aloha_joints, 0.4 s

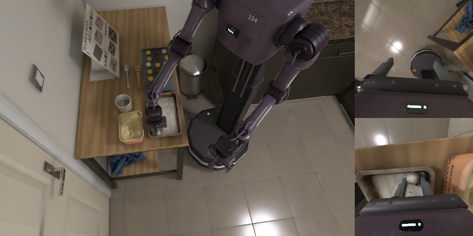R joints 25 7 -26 49 -38 -64 3, 504 -130 822, 0 0 -100, 81 -59 0, 37. L joints -5 -1 6 97 -18 -92 11, 423 241 925, 0 0 -100, 0 -100 0, 110. Torso joints 945. Base. Camera 824 370 2014, -34 -35 -87, -73 68 1
[-0.090, -0.016, 0.111, 1.691, -0.309, -1.602, 0.199, 1.00, 0.431, 0.114, -0.450, 0.854, -0.670, -1.117, 0.051, 0.33, 0.945, 0.000, 0.000, 0.000]

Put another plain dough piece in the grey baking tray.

[-0.091, -0.016, 0.111, 1.693, -0.309, -1.602, 0.199, 1.00, 0.211, 0.170, -0.235, 1.255, -0.929, -1.303, 0.175, 0.40, 0.945, 0.000, 0.000, 0.000]
